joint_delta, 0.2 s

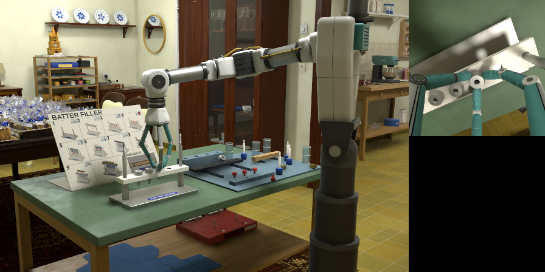R joints 78 16 -89 63 -99 83 37, 604 -1 106, -2 0 -100, -98 -18 2, 21, tips 0 -17 199, 14 8 199, -15 9 199. Torso joints 461. Base. Camera -200 1322 507, 42 -89 -19, -90 -43 0

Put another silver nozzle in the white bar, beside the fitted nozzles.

R496500498500497495500485t500509497i487491495m514492495 B500500500
